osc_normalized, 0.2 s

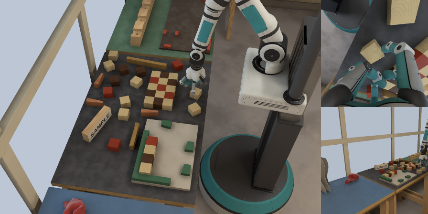R 397 -13 59, 0 0 -100, 97 -25 0, 39, tips 0 28 100, 39 -13 146, 16 22 109, -16 22 109, -39 -12 147. Base. Camera 220 1347 1467, 17 -63 -76, -97 -25 -1

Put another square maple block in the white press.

[0.005, 0.003, -0.103, 0.000, 0.002, -0.007, 0.51, 0.000, 0.000, 0.000, 0.000, 0.000, 0.000, 0.000, 0.000, 0.000, 0.000, 0.000, 0.000, 0.000, 0.000, 0.000, 0.000, 0.000, 0.000]
